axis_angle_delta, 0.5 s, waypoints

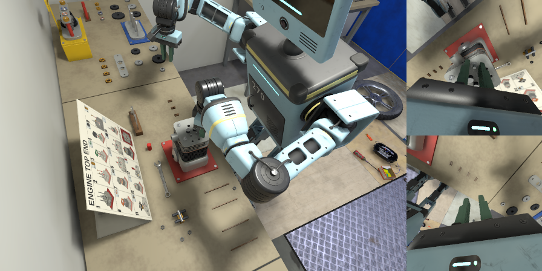R 397 -328 282, 0 1 -100, 71 -71 -1, 21. L 382 33 207, 0 0 -100, 70 71 0, 21. Base. Camera 653 502 920, -30 -51 -81, -91 40 8

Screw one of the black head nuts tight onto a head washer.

right position: 0.0 0.0 0.0; rotation: 0.75 -0.63 -0.20 0.7
left position: 2.1 3.5 1.9; rotation: 0.00 -0.01 1.00 18.2; gripper: 2.7
base: 0.1 0.0 0.0
